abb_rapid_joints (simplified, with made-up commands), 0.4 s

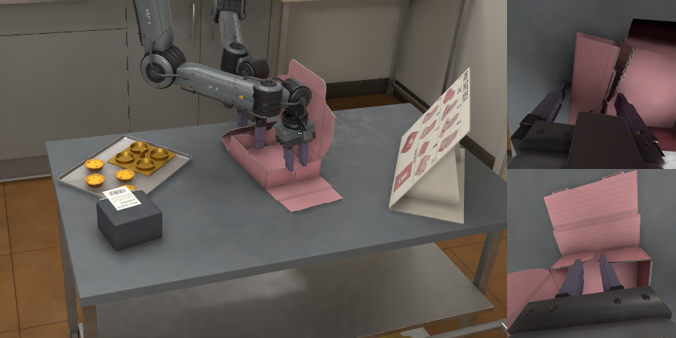R joints 3 0 -9 87 -47 -82 -91, 430 -109 61, 8 11 -99, -55 -83 -13, 32. L joints -13 7 -54 98 40 -79 71, 229 7 24, 4 -3 -100, 84 -54 5, 94. Torso joints 594. Base. Camera 1051 -1632 1006, -38 77 -51, 88 47 6
T_ROB_R: MoveAbsJ [3.0,0.0,-9.3,86.8,-46.6,-82.0,-90.7], v10, fine, tool0;
T_ROB_R: g_MoveTo 31.9;
T_ROB_L: MoveAbsJ [-12.6,6.9,-53.6,97.5,39.5,-79.2,71.4], v10, fine, tool0;
T_ROB_L: g_MoveTo 94.0;
Set_torso [593.6];
Set_base [0.0,0.0,0.0];

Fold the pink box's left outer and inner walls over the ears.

T_ROB_R: MoveAbsJ [3.2,1.0,-10.7,85.1,-45.6,-80.5,-90.6], v20, fine, tool0;
T_ROB_R: g_MoveTo 33.9;
T_ROB_L: MoveAbsJ [-14.7,7.9,-53.6,101.2,39.3,-72.9,71.4], v50, fine, tool0;
Set_torso [592.6];
